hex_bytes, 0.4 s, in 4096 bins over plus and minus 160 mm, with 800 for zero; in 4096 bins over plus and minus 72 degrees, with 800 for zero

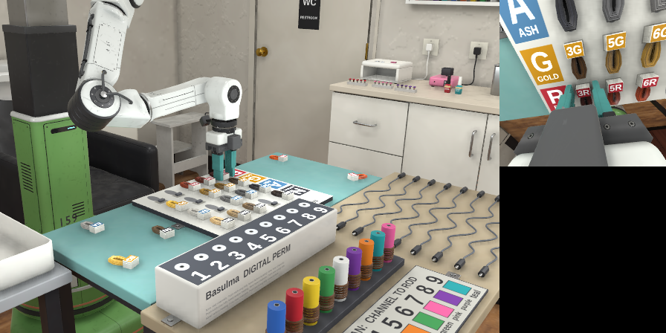R -62 467 1357, 0 100 0, -64 0 -77, 36. Base. Camera 494, 1 31 95, 100 -2 0

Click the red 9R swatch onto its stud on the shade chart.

8006B16318038037FE774800800800
